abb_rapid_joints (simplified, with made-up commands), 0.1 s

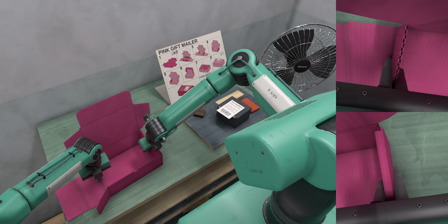R joints 100 12 -126 95 -109 52 -91, 627 -12 20, 38 3 -92, 8 -100 0, 10. L joints 86 44 -105 99 79 -70 59, 605 230 16, 10 0 -99, 1 -100 0, 2. Torso joints 621. Base. Camera 5 256 866, 63 -37 -68, -52 -85 -2
T_ROB_R: MoveAbsJ [100.1,11.9,-125.8,95.3,-109.2,52.4,-90.6], v10, fine, tool0;
T_ROB_R: g_MoveTo 9.8;
T_ROB_L: MoveAbsJ [85.9,43.9,-104.9,99.1,78.9,-69.7,58.7], v10, fine, tool0;
T_ROB_L: g_MoveTo 2.3;
Set_torso [620.8];
Set_base [0.0,0.0,0.0];

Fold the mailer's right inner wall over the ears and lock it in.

T_ROB_R: MoveAbsJ [100.1,11.6,-126.3,96.2,-112.5,52.6,-87.7], v60, fine, tool0;
T_ROB_R: g_MoveTo 0.0;
T_ROB_L: MoveAbsJ [85.6,43.7,-105.1,98.7,79.1,-69.6,58.1], v50, fine, tool0;
T_ROB_L: g_MoveTo 0.0;
Set_torso [619.4];
Set_base [0.0,-0.1,0.0];
